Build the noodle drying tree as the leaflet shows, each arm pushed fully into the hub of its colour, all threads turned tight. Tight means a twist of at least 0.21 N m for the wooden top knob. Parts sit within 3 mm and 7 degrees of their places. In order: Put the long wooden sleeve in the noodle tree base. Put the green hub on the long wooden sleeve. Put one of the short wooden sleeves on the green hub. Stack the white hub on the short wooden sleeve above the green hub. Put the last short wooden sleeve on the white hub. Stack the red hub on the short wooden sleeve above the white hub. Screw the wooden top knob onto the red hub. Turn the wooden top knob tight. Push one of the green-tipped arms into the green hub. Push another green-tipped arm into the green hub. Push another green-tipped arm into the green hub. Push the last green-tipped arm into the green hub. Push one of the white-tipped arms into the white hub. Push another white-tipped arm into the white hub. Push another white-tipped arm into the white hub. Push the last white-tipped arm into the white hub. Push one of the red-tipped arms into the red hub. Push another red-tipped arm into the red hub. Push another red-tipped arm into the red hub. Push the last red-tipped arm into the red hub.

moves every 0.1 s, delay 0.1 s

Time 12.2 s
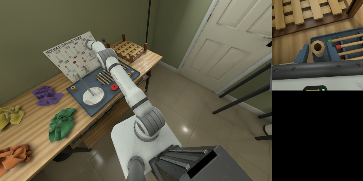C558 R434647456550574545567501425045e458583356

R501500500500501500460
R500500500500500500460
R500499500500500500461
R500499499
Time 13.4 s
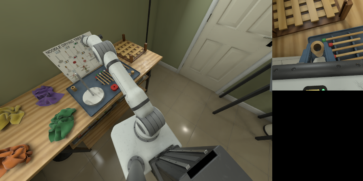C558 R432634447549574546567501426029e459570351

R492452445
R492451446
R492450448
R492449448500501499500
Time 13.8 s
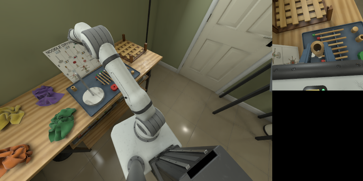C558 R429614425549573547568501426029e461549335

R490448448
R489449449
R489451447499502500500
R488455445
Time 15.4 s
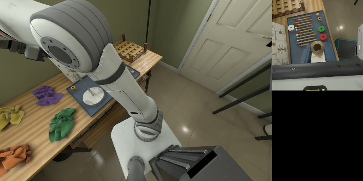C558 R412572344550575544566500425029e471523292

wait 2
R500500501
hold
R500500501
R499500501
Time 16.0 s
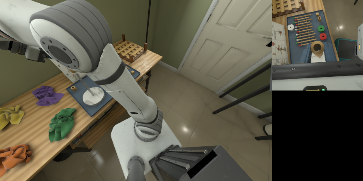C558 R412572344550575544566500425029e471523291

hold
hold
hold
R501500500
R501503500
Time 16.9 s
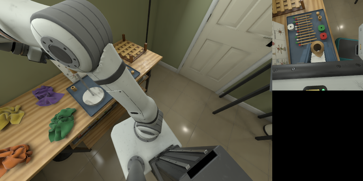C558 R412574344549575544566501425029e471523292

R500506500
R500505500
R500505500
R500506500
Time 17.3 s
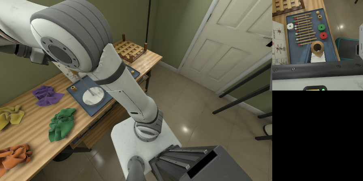C558 R412577344549575544566501425029e471523292

R500506500
R500506500
R500505500
R500505500
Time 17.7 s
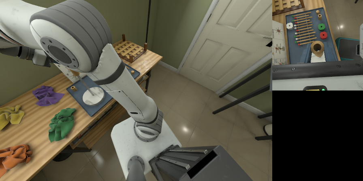C558 R412579344549575544566501425029e471523292

R500505500
hold
hold
hold
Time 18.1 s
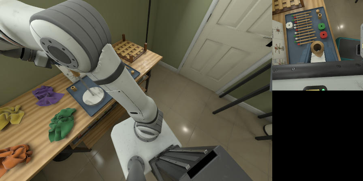C558 R412581345549575544566501425029e470523292

hold
hold
R501500499
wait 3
R500511500
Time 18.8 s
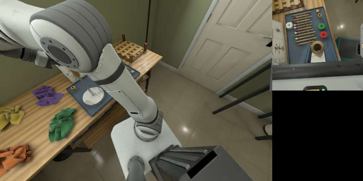C558 R412581344549575544566501425029e471523292

R500523500
R500532500
R500534500
R500535500
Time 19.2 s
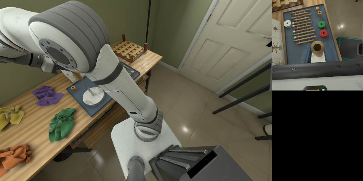C558 R412591344549575544566501425029e469524292

R500535500
R500534500
R500534499
R500534499
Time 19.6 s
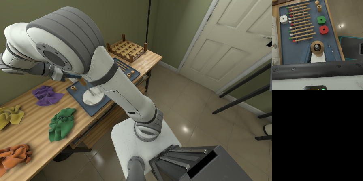C558 R412605344549575544566501425029e466526293

R500535500
R500535500
R500534500
R500534500
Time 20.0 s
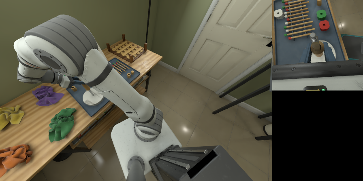C558 R412619344549575544566501425029e461529295

R500534500
R500535500
R500534500
R500528500
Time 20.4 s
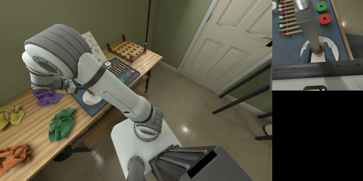C558 R411634344549575544566501425029e455534297

R500522500
R500512500
hold
hold
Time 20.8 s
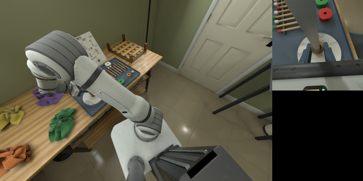C558 R411641345549575544566500425029e450538298

R500500499500500500540
R500500499500500500540
R500500500500500500540
R500499500500500500533
hold
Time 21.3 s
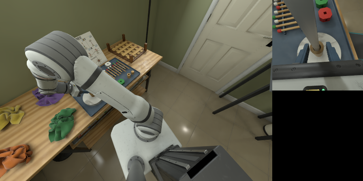C558 R411641344549575544566501425047e450538298

hold
hold
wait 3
R499498500
R495488496
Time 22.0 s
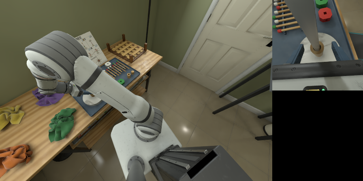C558 R411641344549575544566500425071e450538298

R491478490
R490474479500497501500
R493478469499495501500
R507484463499495501500
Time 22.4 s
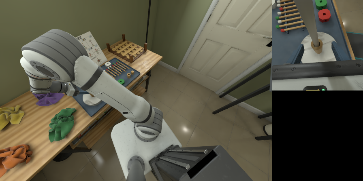C558 R408634340548575545567501426071e452535295

R524492464499497500500
R542500480
R553507500
R557512521
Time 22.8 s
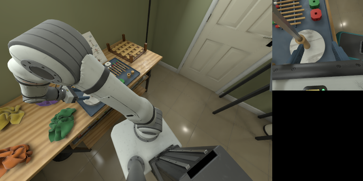C557 R416630327545576547571501430071e461528288

R556515535500501500500
R552516545
R548516550
R543516555501498499500
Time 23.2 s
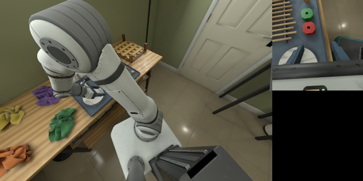C558 R439636339546576546570501429071e471523293

R538517558501497499500
R532520560501497499500
R529522560501496499500
R524523553501496499500
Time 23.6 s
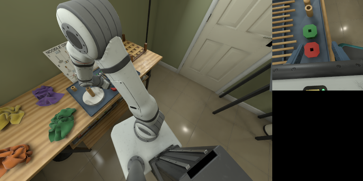C558 R455643362545575548572500431071e474524304

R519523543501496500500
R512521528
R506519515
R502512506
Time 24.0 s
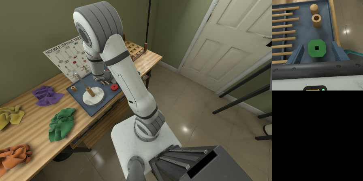C558 R464653379543575550575500434071e473529317

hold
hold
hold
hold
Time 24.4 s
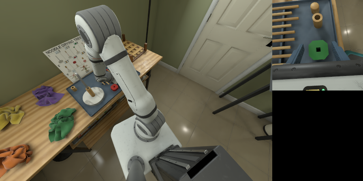C558 R464656381543575551576501435071e472531319

hold
R504497501501509499500
R508495502501520499500
R510493502501532499500
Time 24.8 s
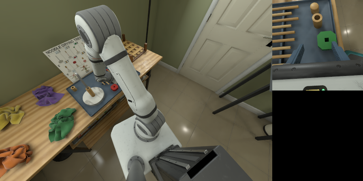C558 R465655381545574549573501432071e471532320

R510492499500541499500
R509491496500547499500
R507493495500549500500
R507499495500549501500
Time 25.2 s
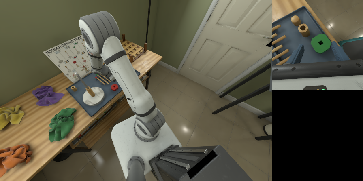C558 R469652381565573519528501404071e470537327

R506506496500548502500
R505509496500544501500
R504509497500539500500
R505506499500529500500
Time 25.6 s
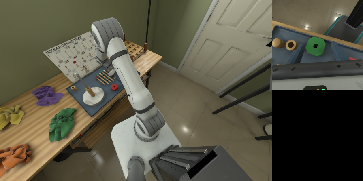C558 R471653379561575475462501408071e472545339

R506504502500520500500
R505502502500510500500
hold
hold
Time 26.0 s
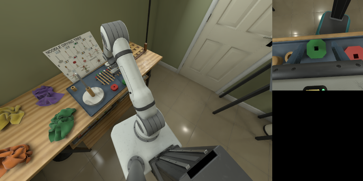C558 R473656379551575457435501424071e476548346

hold
R504497500500500501496
R506495501501500501500
R503495500
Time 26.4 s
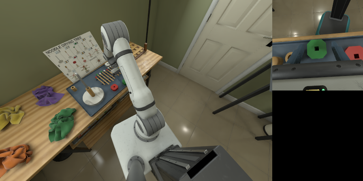C558 R474655379550575457435500424071e477548345

R497498499499500499500
R498502499
R504506500
hold
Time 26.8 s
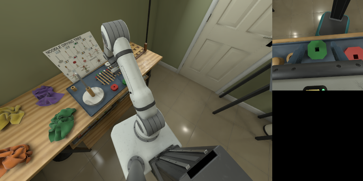C558 R474654379551574456435500424067e477548345

hold
R500500500
hold
R500501500
R500509500
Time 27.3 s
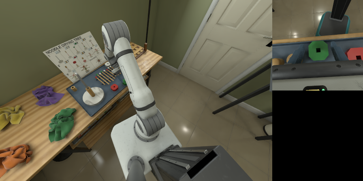C558 R475656379551574456435500424067e477548346

R500517500
R500522500
R500520500
R500512500
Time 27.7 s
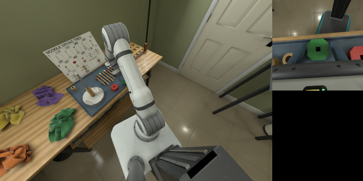C558 R475661379551574456435500424067e476551348

R500505500
hold
hold
R500499500500500501460
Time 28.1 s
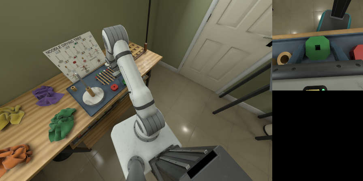C558 R475665379551574456435500424067e475553350

R500499500500500501460
R501499500500500500460
R500500499500500500460
R500500499500500500490
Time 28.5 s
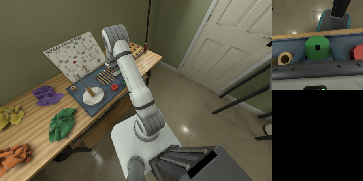C558 R475665379550575456435500424058e476553349

R500500500500500500490
R500498500500500500490
R499490499500501500500
R496479497500503500500
R486466491501508500500
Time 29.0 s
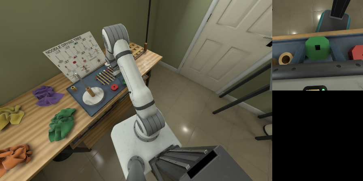C558 R475662379550575456434500425058e476552349

R475457486501514500500
R466450481500519500500
R462447478500522501500
R461446477500524501500
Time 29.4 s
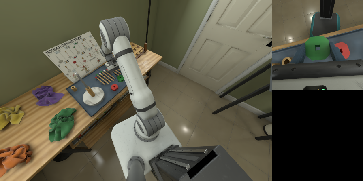C558 R464644373539576448420500440058e477544342

R461445476500525501500
R460445477500526501500
R459445477501527501500
R459445476501528500500
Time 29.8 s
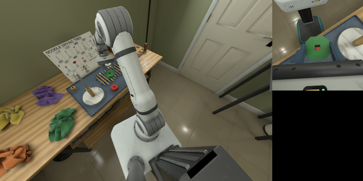C558 R448622364518577439404500471058e480535332

R460445476500529500500
R460446476500532500500
R459447476501534501500
R457451474500535501500
